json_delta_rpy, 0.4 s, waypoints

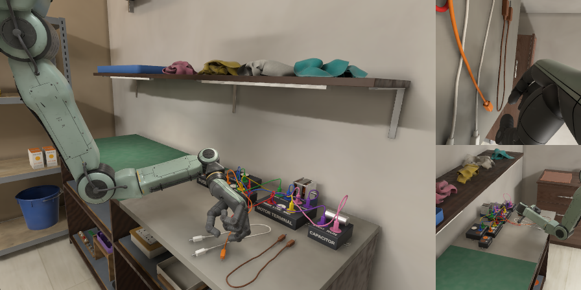R 409 -360 47, -72 -34 -60, 43 -90 0, 10, tips 22 36 129, 23 77 131, 8 52 90, -14 48 80. Base. Camera -25 -810 468, 65 72 -25, 75 -66 3

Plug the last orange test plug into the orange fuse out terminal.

{"arm": {"position": {"x": -7.1, "y": -8.6, "z": -7.7}, "rotation": {"roll": -0.4, "pitch": 0.2, "yaw": 0.4}, "thumb": {"thumb_x": -0.3, "thumb_y": -0.9, "thumb_z": 0.4}, "index": {"index_x": -0.1, "index_y": -0.2, "index_z": 0.0}, "middle": {"middle_x": 0.0, "middle_y": 0.0, "middle_z": 0.1}, "ring": {"ring_x": -0.1, "ring_y": 0.2, "ring_z": -0.8}}, "base": {"forward": 0.1, "left": 0.0, "turn_left": 0.0}}
